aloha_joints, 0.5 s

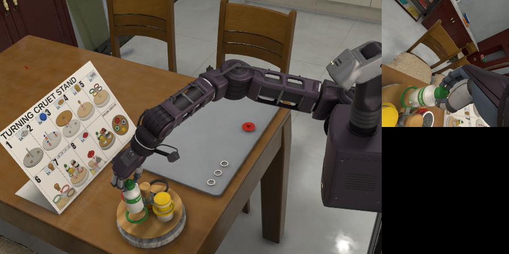R joints 106 3 -96 65 83 -59 13, 610 115 1001, 20 -18 -96, 66 75 0, 21, tips 12 21 104, 20 55 106, 5 54 105, -9 36 47, -18 35 43. Torso joints 570. Base. Camera 196 894 1901, 22 -73 -65, -97 -21 -9
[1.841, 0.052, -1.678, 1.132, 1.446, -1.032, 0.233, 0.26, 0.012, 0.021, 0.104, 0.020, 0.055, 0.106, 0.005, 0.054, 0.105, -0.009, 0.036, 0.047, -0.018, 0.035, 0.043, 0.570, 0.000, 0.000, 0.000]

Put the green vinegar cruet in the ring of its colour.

[1.802, 0.069, -1.732, 1.179, 1.410, -0.955, 0.294, 0.08, 0.014, 0.034, 0.101, 0.019, 0.047, 0.103, 0.005, 0.049, 0.103, -0.009, 0.035, 0.047, -0.018, 0.035, 0.043, 0.569, 0.000, 0.000, 0.000]
